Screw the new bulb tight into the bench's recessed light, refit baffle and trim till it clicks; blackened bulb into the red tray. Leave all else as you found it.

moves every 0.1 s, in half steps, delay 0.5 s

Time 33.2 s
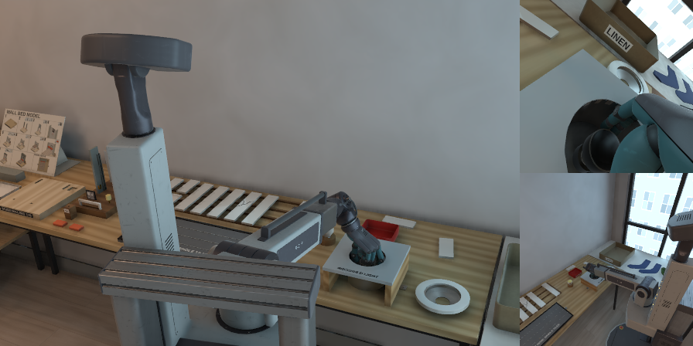C526 R574784658495600505581507442057t515512622i524583623m506584623r492531578l482532570e540728648

R499500496501538502500
hold
hold
Rm499503500
Rt500503500i500497500m500497501
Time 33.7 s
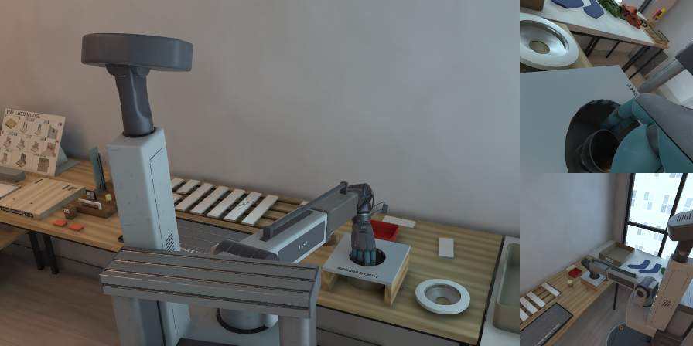C526 R575784658502600506490507401056t515512622i524583623m507583623r492531578l482532570e560728662

Rt500504500i500496500m500496500
R497502499i500496500m500495500
Rt500503500i500496500m500495500
Rt500498500i500496500m500496500
Ri500495500m500499500
Ri500494500m500501500
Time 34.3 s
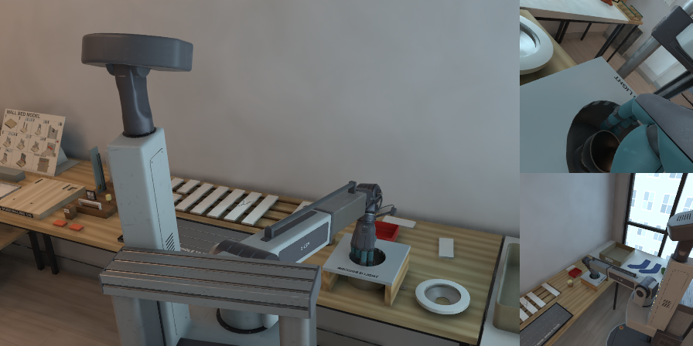C526 R575784658502600506473506404055t515513622i524583623m506582623r492531578l482532570e564728662

R501500502502498499500i500497500
Rt500511499i499494499m500494499r500500498l501500499
Rt501522496i498488498m500488497r500499496l501499497
R501502502500496500500t502529492i498483497m500484495r500499496l502499496
R501502502500484500500r500499496l502499496
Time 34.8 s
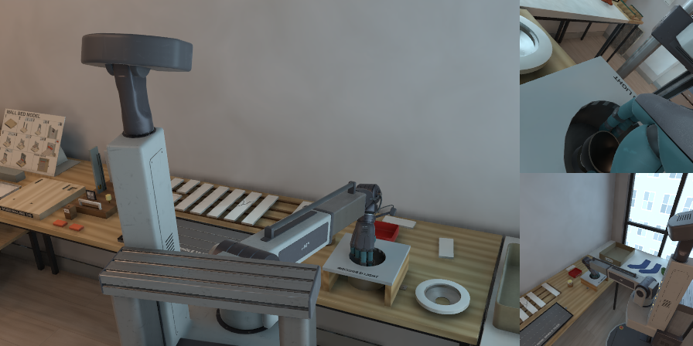C526 R574784657502600506473506404048t515513622i524576623m506577623r492531578l482532570e564728662

R501500502500464500500t503529491i498482496m500483495r500499496l502500496
R503500501500432500500r500499496l501499496
R503502501500404500500r500499496l501499496
R501500504500390500500i498482497r500499496l500499496
R501500504500388500500r500499496
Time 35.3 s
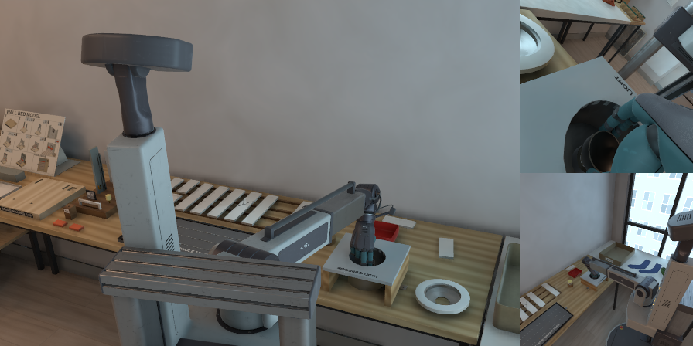C526 R574784658502600506477507403043t515517622i524574623m506575623r492530575l483531567e563728662

R501500504502388499500t501529491r500499496
R500502504502388499500r500499496l501501499
R499502503500388500500
R499502503501386502500
R499502503503388501500r500501498l500501499
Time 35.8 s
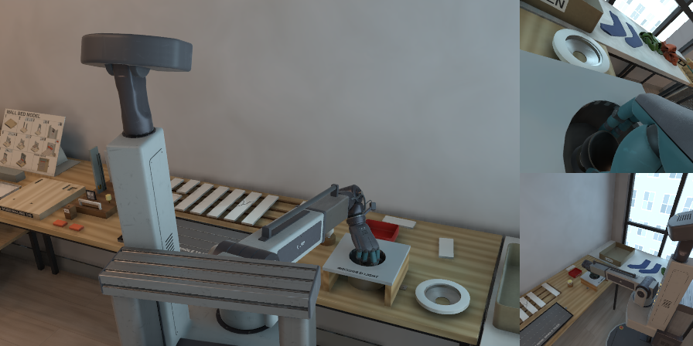C526 R574784658496600506549507413042t516517622i524574623m506575623r492529569l484530560e549728658

R496502501503388501500
R496502501503390501500
R498502501503394501500r499501497
R497502499503392501500
R497502499501392502500
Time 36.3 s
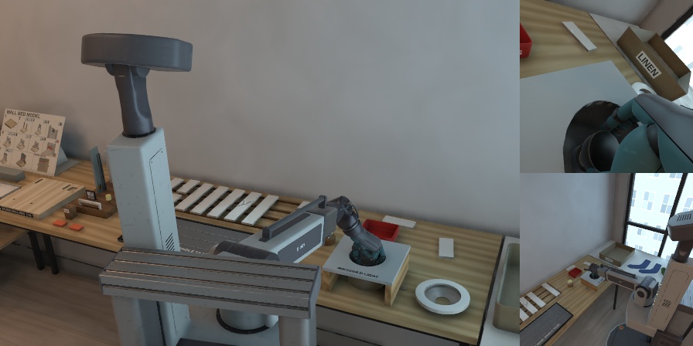C526 R574783658493600499600507497042t516517622i524574623m506575623r492528566l484530558e538727637

R497502499501392504500
R499502498500390504500
R499500498500386504500
R499500498500386504500
R499502498500386504500
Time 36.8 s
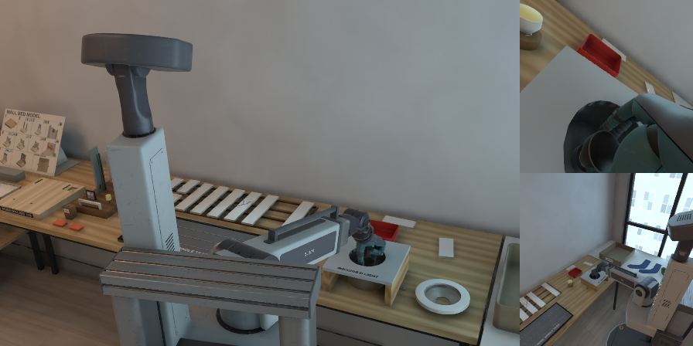C526 R574783658497600494556507583042t516517622i524574623m506575623r492529564l483531556e545726619

R501500497499388503500
R501500497499388503500
R501500497499388503500
R503500497497386503500
R504500499496386501500
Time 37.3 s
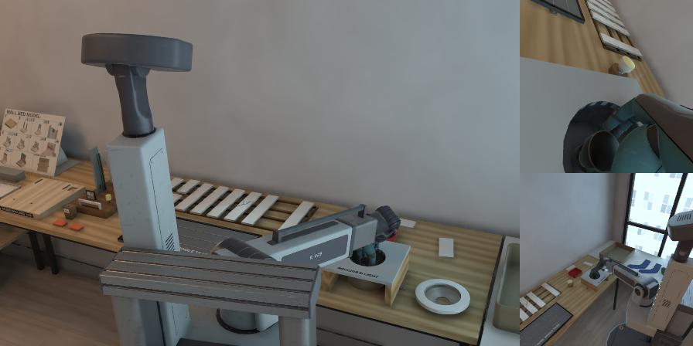C526 R573783658504600494459507591042t515517622i524574623m506575623r492529564l483531556e566727620

R504500499498388501500
R504500499498392501500
R503500501496424501500
R503500501498468501500
hold
